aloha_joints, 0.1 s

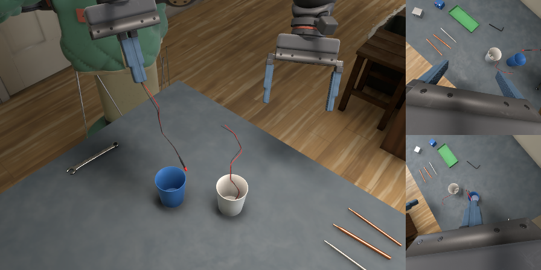R joints 103 18 -72 106 -102 96 67, 706 138 304, 51 18 -84, 32 -95 0, 0. L joints -24 107 38 119 -85 58 25, 710 433 218, 58 -19 -79, -31 -95 0, 110. Torso joints 444. Camera 1211 187 679, -68 8 -73, 12 99 0
[-0.414, 1.868, 0.661, 2.085, -1.492, 1.014, 0.432, 1.00, 1.806, 0.319, -1.258, 1.851, -1.788, 1.669, 1.177, 0.00, 0.444]

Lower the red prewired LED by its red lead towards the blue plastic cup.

[-0.414, 1.867, 0.661, 2.085, -1.492, 1.015, 0.432, 1.00, 1.807, 0.322, -1.258, 1.835, -1.791, 1.665, 1.159, 0.00, 0.444]
